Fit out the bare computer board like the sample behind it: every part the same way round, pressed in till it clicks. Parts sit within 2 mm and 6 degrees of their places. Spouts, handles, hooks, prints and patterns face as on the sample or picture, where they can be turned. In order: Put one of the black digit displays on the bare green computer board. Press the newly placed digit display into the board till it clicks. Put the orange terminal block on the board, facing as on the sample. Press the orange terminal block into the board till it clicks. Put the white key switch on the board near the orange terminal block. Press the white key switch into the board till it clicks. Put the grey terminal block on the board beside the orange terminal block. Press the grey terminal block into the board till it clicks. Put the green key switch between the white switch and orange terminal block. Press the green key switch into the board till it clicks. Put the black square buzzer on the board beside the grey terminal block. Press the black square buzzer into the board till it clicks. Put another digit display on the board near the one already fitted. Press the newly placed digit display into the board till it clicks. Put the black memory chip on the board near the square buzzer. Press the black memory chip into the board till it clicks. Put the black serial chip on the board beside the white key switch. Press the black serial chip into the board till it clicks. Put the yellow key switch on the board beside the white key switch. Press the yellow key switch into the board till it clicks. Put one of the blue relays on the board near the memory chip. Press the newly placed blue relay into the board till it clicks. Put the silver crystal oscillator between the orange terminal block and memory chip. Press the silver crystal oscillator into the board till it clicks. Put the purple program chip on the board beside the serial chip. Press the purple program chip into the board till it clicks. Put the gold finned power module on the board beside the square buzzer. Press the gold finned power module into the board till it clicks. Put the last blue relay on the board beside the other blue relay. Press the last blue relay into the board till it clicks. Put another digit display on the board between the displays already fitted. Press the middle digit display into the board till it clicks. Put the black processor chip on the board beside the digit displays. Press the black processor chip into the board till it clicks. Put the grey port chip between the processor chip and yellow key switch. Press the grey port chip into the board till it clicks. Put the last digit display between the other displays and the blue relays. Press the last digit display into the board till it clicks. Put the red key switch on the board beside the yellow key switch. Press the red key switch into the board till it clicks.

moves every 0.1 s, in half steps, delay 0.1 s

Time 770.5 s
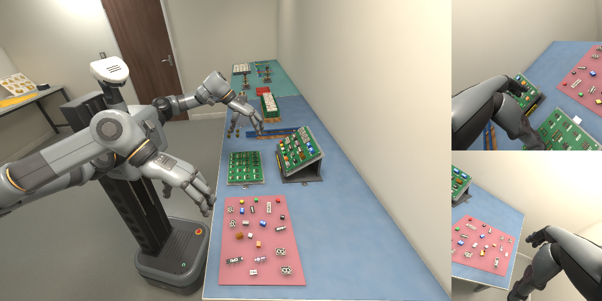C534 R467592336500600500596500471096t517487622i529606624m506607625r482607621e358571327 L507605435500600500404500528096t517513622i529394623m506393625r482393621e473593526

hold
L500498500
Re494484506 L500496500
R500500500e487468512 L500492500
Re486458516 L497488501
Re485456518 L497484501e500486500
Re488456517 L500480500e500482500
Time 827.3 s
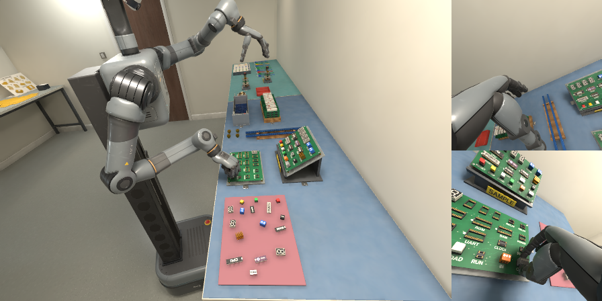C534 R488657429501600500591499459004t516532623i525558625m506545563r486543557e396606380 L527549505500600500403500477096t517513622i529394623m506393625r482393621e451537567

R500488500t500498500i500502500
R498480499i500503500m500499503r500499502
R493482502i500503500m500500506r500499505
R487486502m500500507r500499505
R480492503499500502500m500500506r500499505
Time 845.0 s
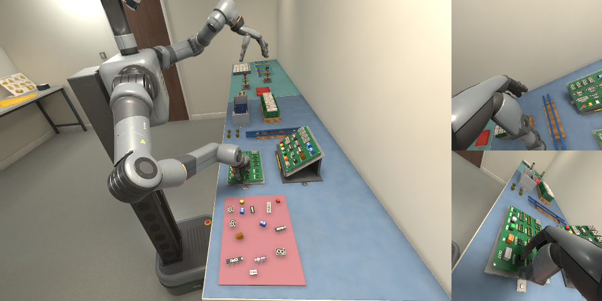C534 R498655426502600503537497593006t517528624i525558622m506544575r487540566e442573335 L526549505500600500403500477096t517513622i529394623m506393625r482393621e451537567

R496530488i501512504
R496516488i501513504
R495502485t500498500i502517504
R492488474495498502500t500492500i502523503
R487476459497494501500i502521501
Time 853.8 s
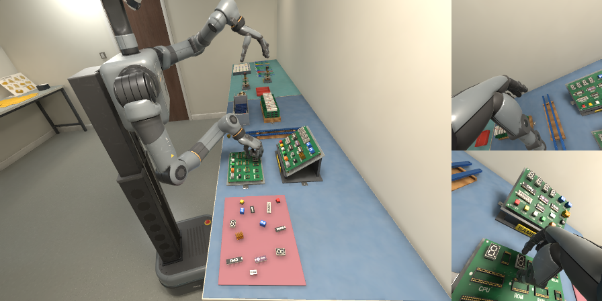C534 R516654457501600501596500471019t516522624i526570625m506544570r487540563e437615392 L527550505500600500403500477096t517513622i529394623m506393625r482393621e451537567

R478508501498498499500m500500503
R494518500
R501528498
R501540498
R499540497i500502501
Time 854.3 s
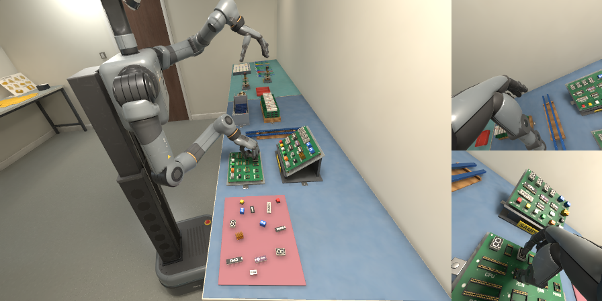C534 R512655457503600500596498473018t517522624i526569624m506544575r487540566e434615390 L526549505500600500403500477096t517513622i529394623m506393625r482393621e451537567

Ri500504502
Ri500505502
hold
R496534499i501507503
R496522499
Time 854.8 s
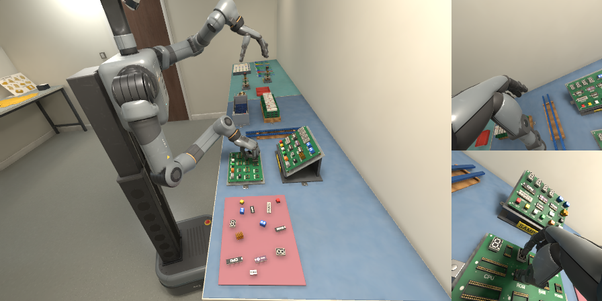C534 R512655457505600501596496472017t517522624i525567623m506544575r487540566e434615390 L526549505500600500403500477096t517513622i529394623m506393625r482393621e451537567

R497508497t500497500i501512503e506500496
R503496478499498508500t500494500i501515502
R510484453498496506500i502515501
R516480419499492504500
R517482391499490502500i500497499
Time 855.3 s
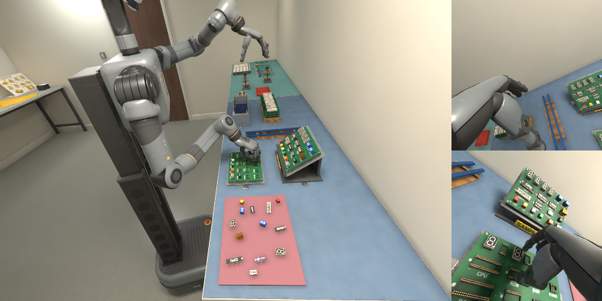C534 R513653453501600500597499474029t517517624i527582626m506544575r487540566e434614386 L527550505500600500403500477096t517513622i529394623m506393625r482393621e451537567

R518488377500490500500i499494499e475468407
R521494374500488500500i499494499e474458404
R523498374500488500500e472452410
R523500374500488500500e470446415
R522500372500490500500e473442421
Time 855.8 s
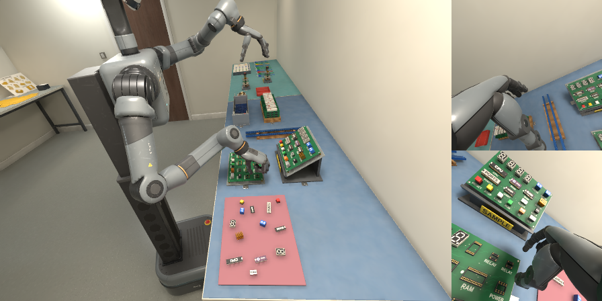C534 R518651420500600500599500484029t517516624i526577625m506544575r487540566e427605362 L527549505500600500403500477096t517513622i529394623m506393625r482393621e451537567

R522498372500490500500e476438428
R522498372500488500500e480434436
R522500372500488500500e486432442
R523506374500490500500e493434449
R523510381499490497500e500440458
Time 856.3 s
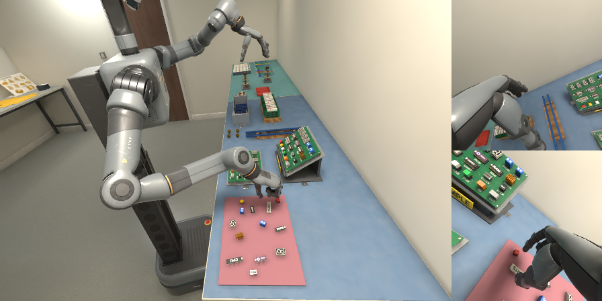C534 R523651388500600500600500494029t517516624i526577625m506544575r487540566e421588343 L527549505500600500403500477096t517513622i529394623m506393625r482393621e451537567

R519518398499492497500e504454472
R513524422500494500500e510472484
R506528451e508490494
R503526478
R500516494
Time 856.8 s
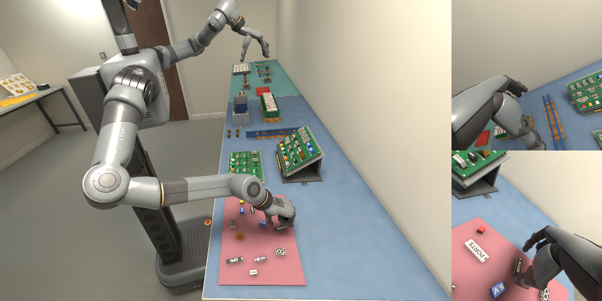C534 R528656361500600500600500502029t517516624i526577625m506544575r487540566e423577336 L527549505500600500403500477096t517513622i529394623m506393625r482393621e451537567

hold
hold
hold
R500510500500498500500
R500518500
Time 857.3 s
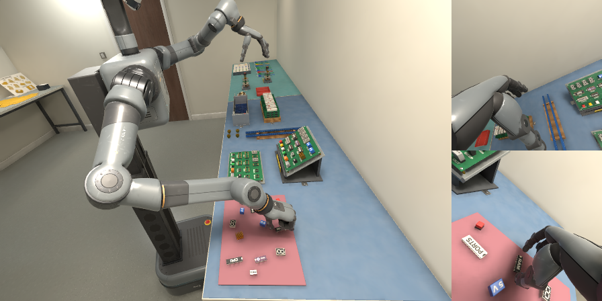C534 R528659359500600500600500503029t517516624i526577625m506544575r487540566e423578336 L527549505500600500403500477096t517513622i529394623m506393625r482393621e451537567

R500520500
R499516502t500502500i500498500
R499510502t500504500i500495500
R500502500t500504500
Rt500504500i499495500
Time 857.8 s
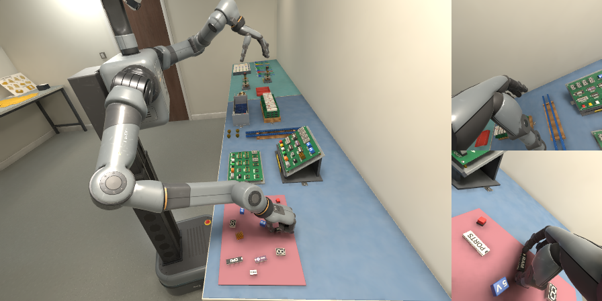C534 R528662359500600500600500503027t517517624i526575625m506544575r487540566e423580338 L527549505500600500403500477096t517513622i529394623m506393625r482393621e451537567

Rt500504500i499496500
Rt500504500i500495500
Rt500505500i500495500
Rt500502500i500499500
Rt501503499i500497499m500500498r500500499
Rm500500497r500500498
Rt501505499i500495499m500500497r500500497
Rm500500497
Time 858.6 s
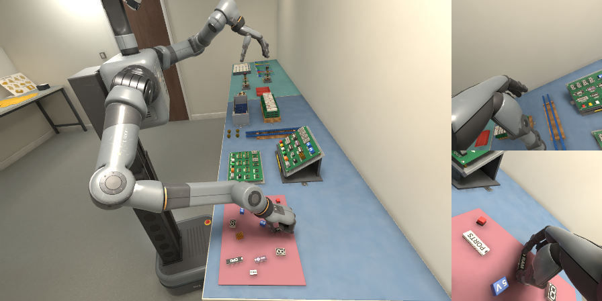C534 R528662359500600500600500503020t517520623i526570625m506544573r487540565e423580338 L527549505500600500403500477096t517513622i529394623m506393625r482393621e451537567

R500500500
R500496500
R499486502t500504500r500501499
R497476509500496500500
R491464531500486500500
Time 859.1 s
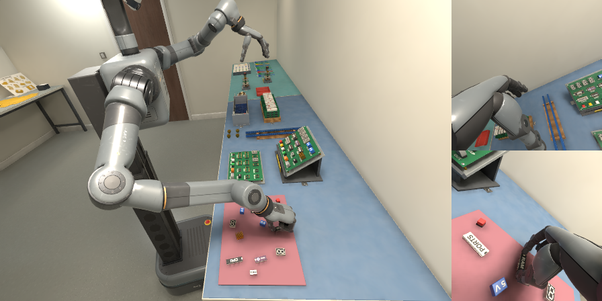C534 R528661359500600500600500503020t517521623i526569625m506544570r487540563e423579337 L527550505500600500403500477096t517513622i529394623m506393625r482393621e451537567

R485454556500474500500
R478458586500462500500
R472472609500452500500
R469486618500446500500
R468496620500446500500
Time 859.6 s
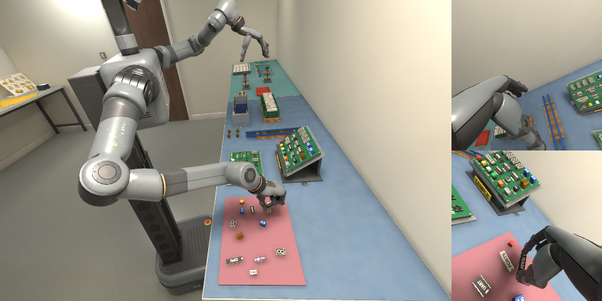C534 R523651381501600500593500536020t516521624i526569625m506544570r487541562e426570333 L526549505500600500403500477096t517513622i529394623m506393625r482393621e451537567

R468500620502446501500
R468500620502444501500
R468500620501444503500
R468500620501446503500
R471502619502446501500
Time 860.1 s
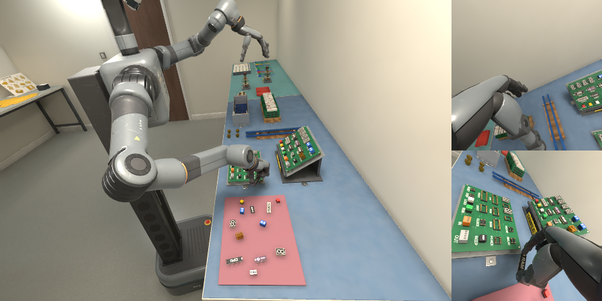C534 R514651414500600500563500577020t516521624i526569625m506544570r487541562e440569333 L527549505500600500403500477096t517513622i529394623m506393625r482393621e451537567

R473506613502448501500
R475510595500456500500
R480514576500466500500
R487518549502478501500
R493518527502488501500
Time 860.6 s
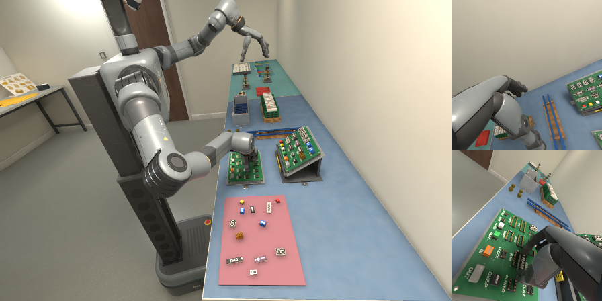C534 R508653438500600500530500595020t516521624i526569625m506544570r487541562e456577343 L527550505500600500403500477096t517513622i529394623m506393625r482393621e451537567

R499512510
hold
hold
R498498499500500500500
hold
R500500500
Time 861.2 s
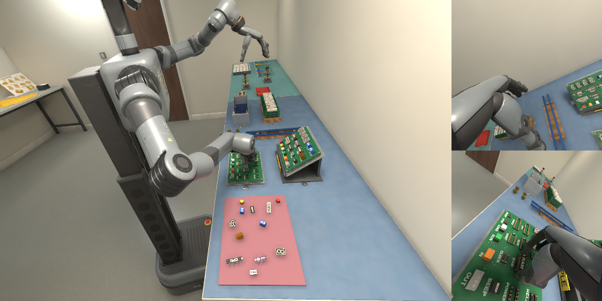C534 R507655441500600500524500597020t516521624i526569625m506544570r487541562e458579345 L527549505500600500403500477096t517513622i529394623m506393625r482393621e451537567

R502504501
R501508503498500499500
R501508503
R502506501
R500506500
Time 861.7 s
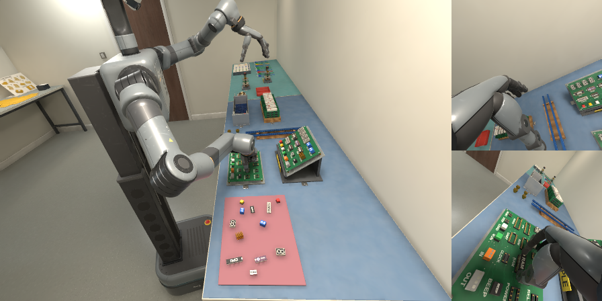C534 R507657442500600499524500597020t516521624i526569625m506544570r487541562e459580346 L527549505500600500403500477096t517513622i529394623m506393625r482393621e451537567

R500506500
Rt502505499
R500502500
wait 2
Rt501503500i500497500
R500500500t500501500i500499500
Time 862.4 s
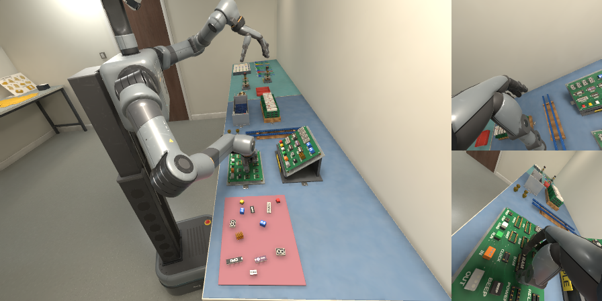C534 R507658442500600499524501597020t517521624i526569625m506544570r487541562e459581346 L527549505500600500403500477096t517513622i529394623m506393625r482393621e451537567

Rt500499500i500501500
R500500500t500499500i500501500
Rt500498500i500502500
R500498500t500497500i500503500
R500492500t500497500
R500488500t500499500i500503500m500500502r500500502
R500488494m500500503r500499503
R498492487m500500504r500499503
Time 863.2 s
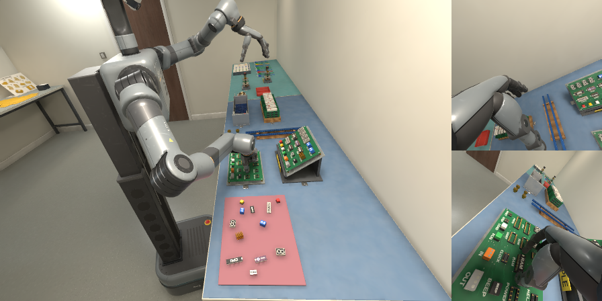C534 R507656442500600499524501597026t517517624i526574625m506544571r487541563e459580346 L527549505500600500403500477096t517513622i529394623m506393625r482393621e451537567

R498496476
R496498469502498501500r500500501
R497500471r500500501
R499502478
R500508489
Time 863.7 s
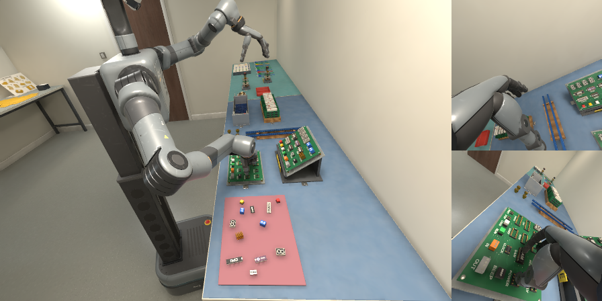C534 R507655436500600500524500597026t517517624i526575625m506544574r487540566e457575342 L527549505500600500403500477096t517513622i529394623m506393625r482393621e451537567

R499516497
R500528500i500501500
R499538497
R500538494i500505501
R499536491i501507502
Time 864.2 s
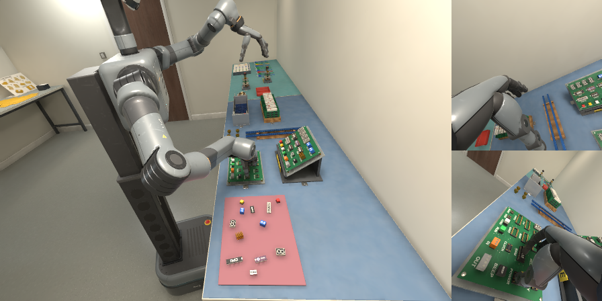C534 R507657436501600503523497597024t517517624i526570623m506544574r487540566e457575342 L526549505500600500403500477096t517513622i529394623m506393625r482393621e451537567

Ri501509503
Ri501511503
R498532489i501512503
R498520489i501514504
R498506489t500501500i501513503
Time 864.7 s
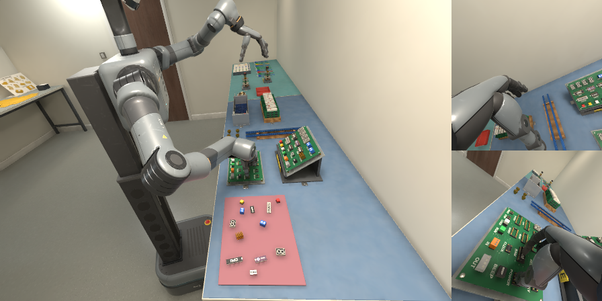C534 R507657436501600504523496597023t517517624i526569623m506544574r487540566e457575342 L526549505500600500403500477096t517513622i529394623m506393625r482393621e451537567

R498490482i501512503
R500478470496498501500i501510501
R502472441498496499500i500499500
R499476411498496499500i499493499
R499486387498496499500i499493499
